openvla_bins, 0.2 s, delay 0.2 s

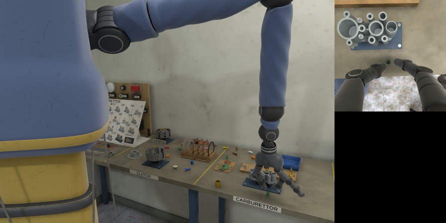R 446 328 1063, 15 93 34, 80 9 -59, 70, tips 0 -20 177, 15 18 179, -15 126 155. Base. Camera 632, -4 -97 -22

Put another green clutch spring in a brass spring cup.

126 134 131 128 128 128 117 128 128 128 128 128 128 128 128 128 128 128 128
